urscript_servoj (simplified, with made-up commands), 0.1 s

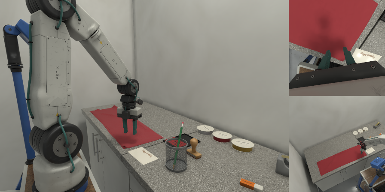R joints -20 0 140 0 40 -15, 563 93 57, 0 0 -100, 58 -82 0, 40. Camera 222 -655 402, 49 85 -20, 86 -50 -3
servoj([-0.3571, -0.0051, 2.4397, 0.0070, 0.7066, -0.2661])
rq_move(162)

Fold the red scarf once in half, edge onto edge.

servoj([-0.3496, -0.0081, 2.4429, -0.0063, 0.7046, -0.2592])
